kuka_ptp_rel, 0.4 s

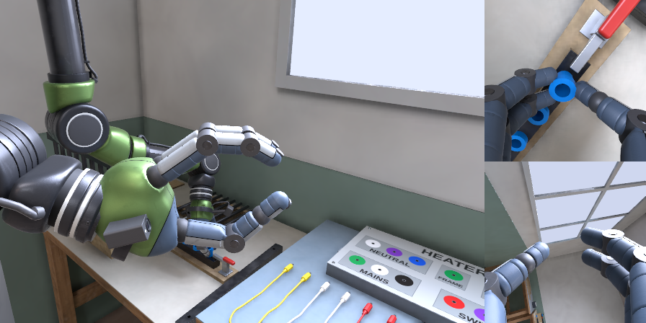R joints 0 -48 141 -1 -28 1, 404 -221 502, 97 0 25, -25 0 97, 30, tips 0 -24 146, 12 23 147, -12 23 147. L joints 36 -6 76 28 -96 33, 346 337 61, 15 1 -99, -25 -97 -5, 14, tips 0 16 144, 12 -16 146, -12 -15 145. Torso joints 831. Base. Camera 357 -504 619, 8 94 -34, 100 -8 3

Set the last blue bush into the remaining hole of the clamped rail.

R: PTP_REL {A1 -0.03, A2 0.01, A3 0.00, A4 -0.05, A5 -0.01, A6 0.05}
L: PTP_REL {A1 0.06, A2 0.16, A3 -0.50, A4 -0.39, A5 0.00, A6 0.08}
L: GRIP(0.0)
